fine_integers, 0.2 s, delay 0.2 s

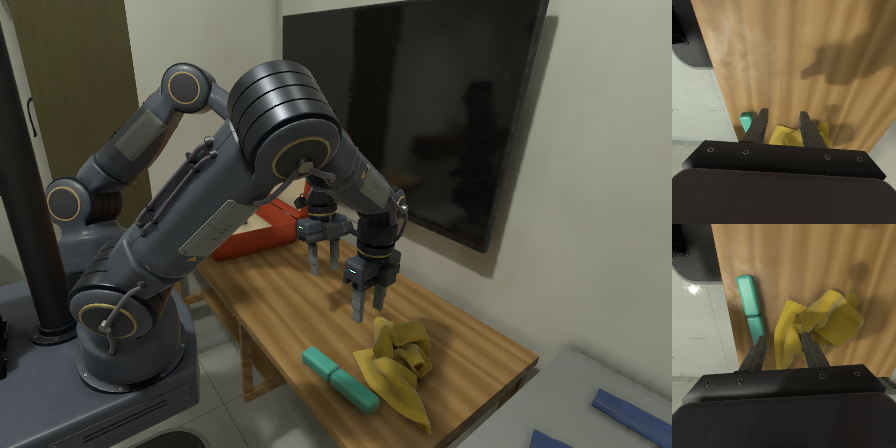R 449 -301 147, 0 1 -100, 100 9 0, 50. L 478 -120 148, -1 -17 -98, 100 -9 0, 44. Base. Camera -2 -718 581, 60 70 -39, 78 -63 6
44893,-30053,14683,-21214,-23114,-56,4996,47791,-12036,14754,22236,20391,-1936,4403,0,0,0

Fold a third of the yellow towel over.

44954,-30052,14653,-21212,-23113,-45,4996,47859,-12027,14724,22232,20394,-1949,4403,-381,-9821,-113
